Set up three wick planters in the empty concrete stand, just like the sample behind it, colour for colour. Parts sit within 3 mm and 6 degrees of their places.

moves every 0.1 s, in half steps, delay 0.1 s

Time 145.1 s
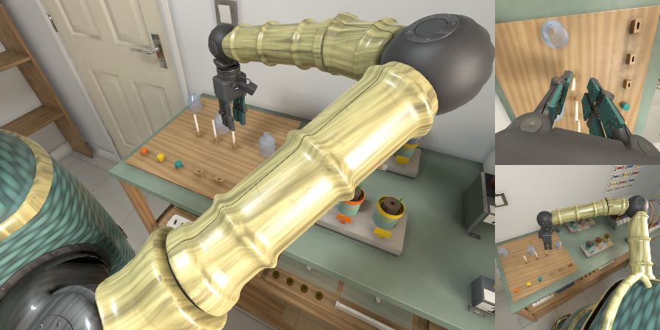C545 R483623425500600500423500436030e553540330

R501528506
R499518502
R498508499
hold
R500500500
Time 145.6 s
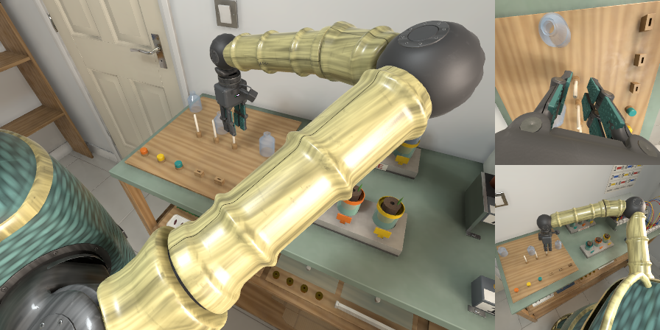C545 R483628426500600500423500436030e553543332

R500500500500500500477
hold
hold
hold
hold
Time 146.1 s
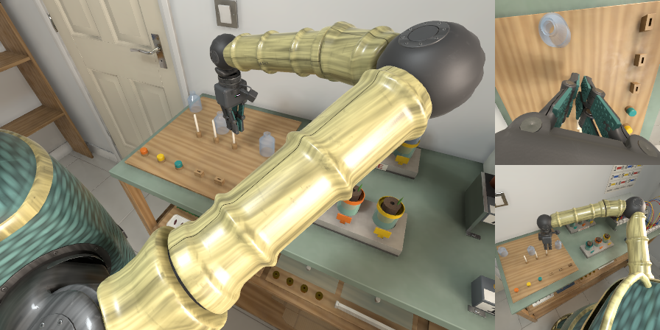C545 R483629426500600500423500436007e553543332

R500500500500500500497
hold
hold
R500490500
R500478500
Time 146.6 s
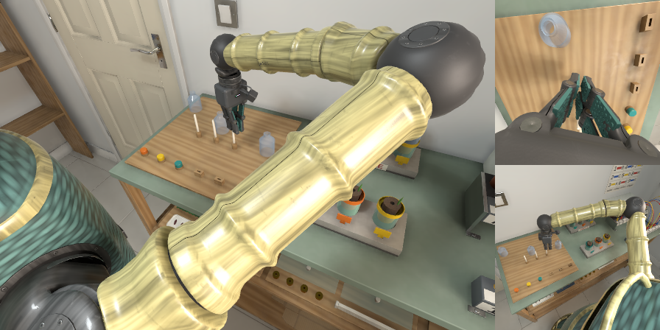C545 R483628426500600500423500436006e553543332

R500468500
R500460500
R506450495
R515444486
R535450468
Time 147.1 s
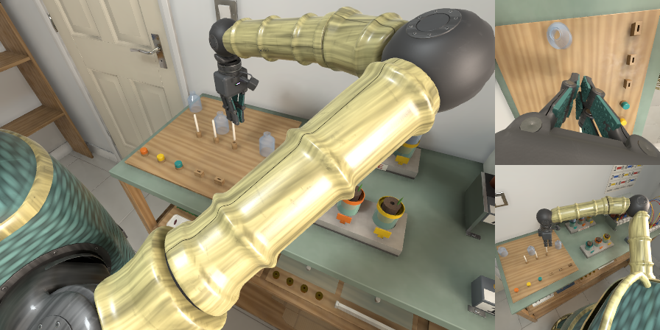C545 R484618425500600500423500436006e553539330

R557462455e533500433
R574474442499496502500
R581478435499494502500
R583478432498492499500
R583480432498490499500
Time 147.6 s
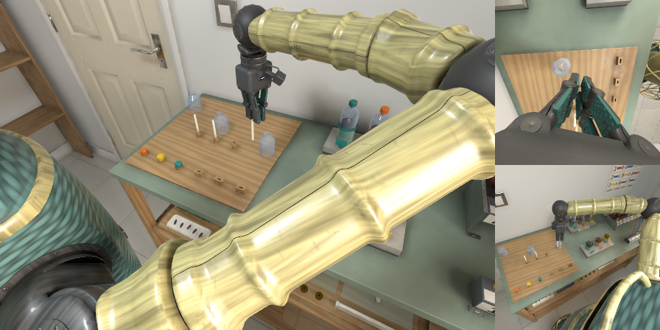C545 R501609411500600501425500433006e561538310

R586480431498488499500
R586480431498486499500
R585480430498486499500e527528404
R583480432498488499500e523532406
R585480433498488499500e518530407
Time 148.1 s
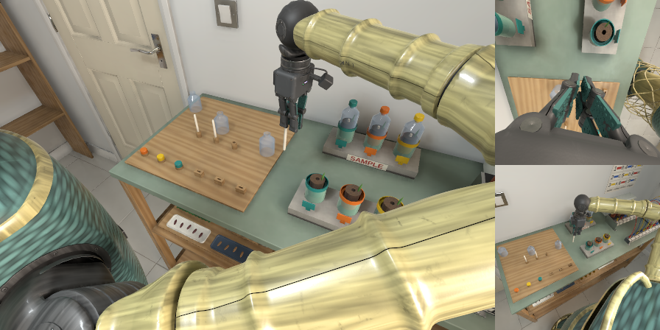C545 R524604392500600501434501425006e570544283

R585480433498488499500
R583478432498488499500
R583478432498486499500
R585478433498486499500
R586480431498488499500
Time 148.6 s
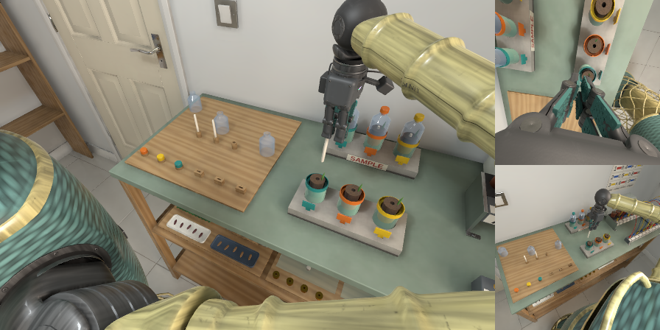C545 R547598373500600501443501418006e573551259

R586482431498488499500
R585486433498488499500e499540433
R582502433497490500500
R580522437498494499500
R567532447
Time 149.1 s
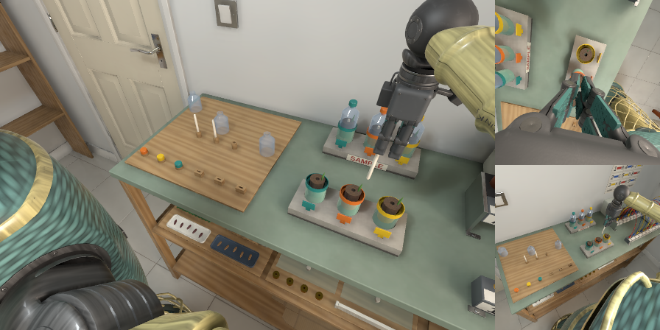C545 R569596355499600501452500412006e572561239

R553532457498498499500
R535524471
R522516484
hold
R500500500
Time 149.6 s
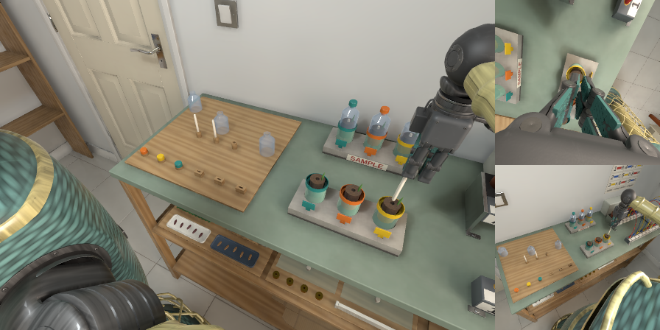C545 R581603346499600500453500412006e571569229

hold
hold
hold
hold
hold
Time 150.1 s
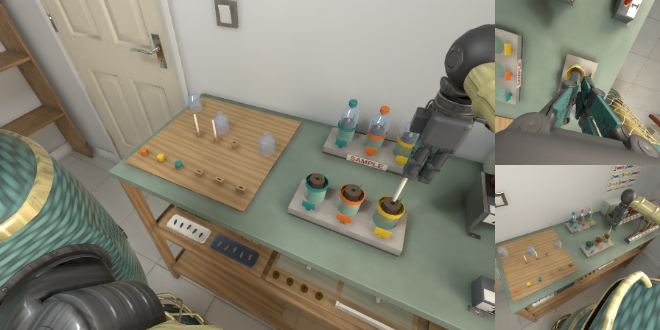C545 R581603346500600500453500412006e571569229

hold
R497498500
hold
hold
hold
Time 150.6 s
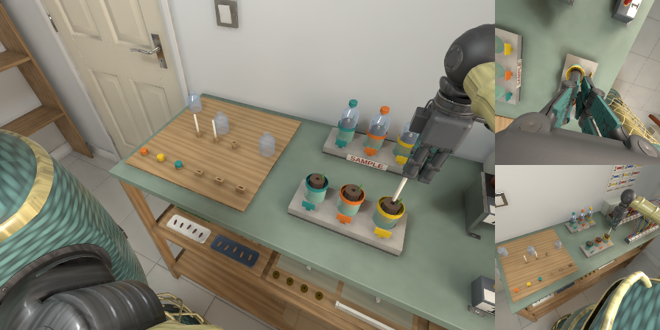C545 R580603346500600500453500412006e571569229

hold
hold
R498508503
R499514504501500498500
R500518503
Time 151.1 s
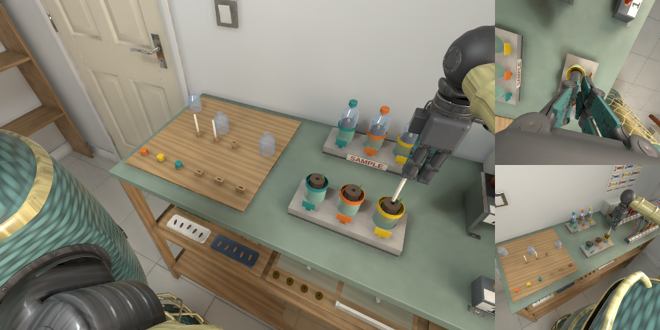C545 R580604347500600500453500412006e571569229

R499518502
R497520500
R500524500
R500536500
R500548500
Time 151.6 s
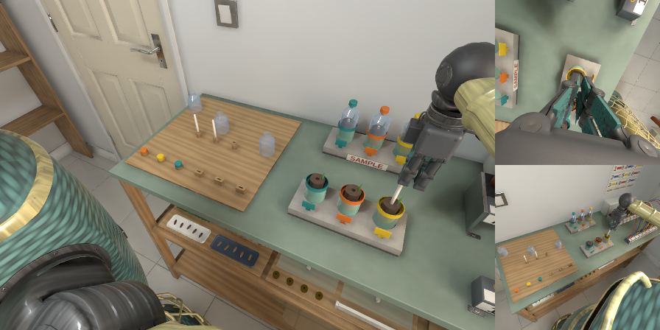C545 R581610347500600501453501412006e571570228

R498556499
R497558500
R497550500
R499536502
R500524500
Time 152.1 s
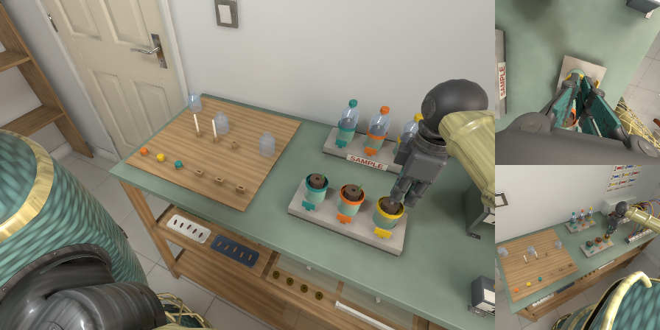C545 R581624347500600500453501412006e571574227

R498514499
R497506500
hold
hold
hold
